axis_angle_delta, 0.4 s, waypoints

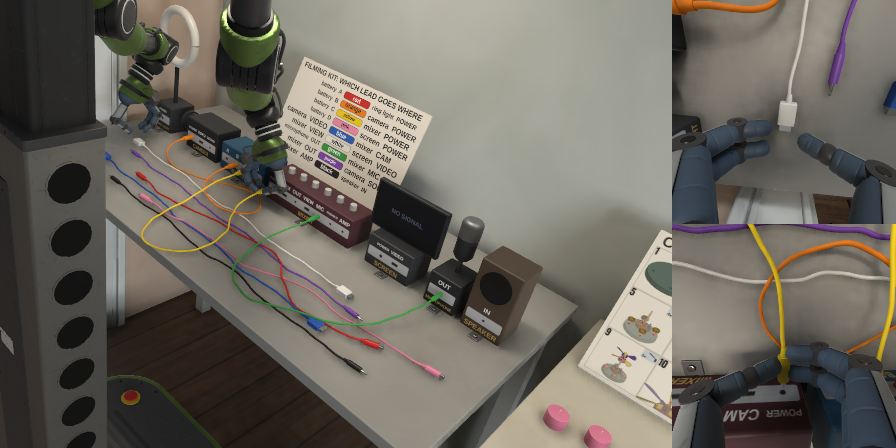R 439 49 31, -2 7 -100, -11 99 7, 4, tips 0 -11 127, 12 10 130, -12 10 130. L 370 471 28, 4 0 -100, -100 0 -4, 25, tips 0 22 129, 12 -20 130, -12 -21 130. Base. Camera -491 -863 742, 70 51 -50, 66 -73 18

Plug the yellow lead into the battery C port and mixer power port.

right position: 1.3 0.0 0.0; rotation: 0.03 0.98 0.18 0.7; gripper: 0.0; thumb: 0.0 1.0 -0.6; index: 0.0 -0.9 -0.5; middle: 0.0 -1.0 -0.5
left position: 0.0 0.0 0.0; gripper: 2.6; thumb: 0.0 0.0 0.0; index: 0.0 -0.1 0.0; middle: 0.0 0.0 0.0
